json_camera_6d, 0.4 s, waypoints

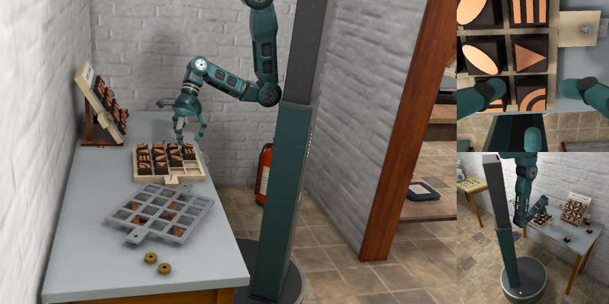R -149 -53 1462, -10 89 44, 32 -39 86, 61, tips 0 -39 152, 33 19 152, -33 19 152. Base. Camera 637, 9 -91 -41
{"arm": {"position": [-0.149, -0.053, 1.462], "rotation": [-0.942, -0.229, 0.245, 0.319, -0.390, 0.864], "gripper": 0.061, "thumb": [0.000, -0.039, 0.152], "index": [0.033, 0.019, 0.152], "middle": [-0.033, 0.019, 0.152]}, "base": [0.000, 0.000, 0.000]}

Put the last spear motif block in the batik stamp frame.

{"arm": {"position": [-0.174, -0.092, 1.539], "rotation": [-0.707, -0.361, 0.608, 0.704, -0.287, 0.649], "gripper": 0.061, "thumb": [0.000, -0.039, 0.152], "index": [0.033, 0.019, 0.153], "middle": [-0.033, 0.020, 0.152]}, "base": [0.000, 0.000, 0.000]}
